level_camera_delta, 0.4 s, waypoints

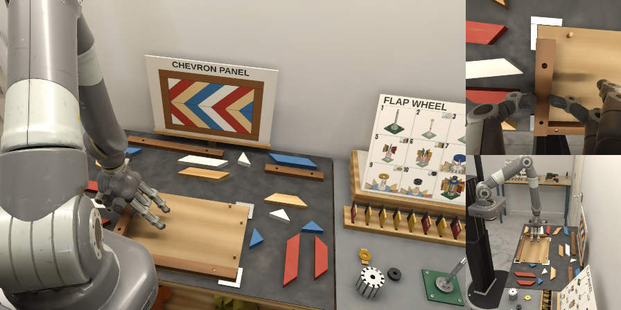R -283 891 692, 3 100 -1, 99 -3 -17, 22, tips 0 -25 158, 30 106 170, 0 20 160, -30 111 168. Base. Camera 1794, 2 69 73, 100 -3 0

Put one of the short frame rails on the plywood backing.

R499504499500501501485t500503499i500500500m500496498r500503498 B500500500
